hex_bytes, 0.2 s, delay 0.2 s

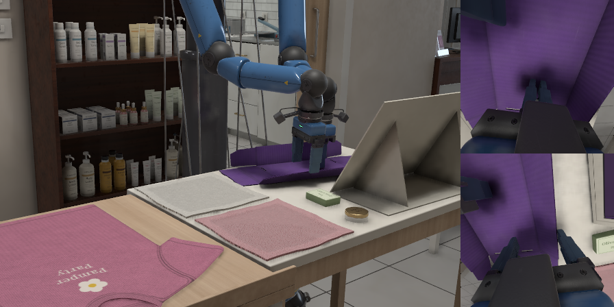R 216 441 1557, -3 100 7, 42 8 -90, 81. L 273 477 1687, 0 100 0, -36 0 93, 9. Base. Camera 1272, 0 26 97, 100 -2 0

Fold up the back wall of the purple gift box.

7F282182188A7F4808261800800800800800800E92800800800
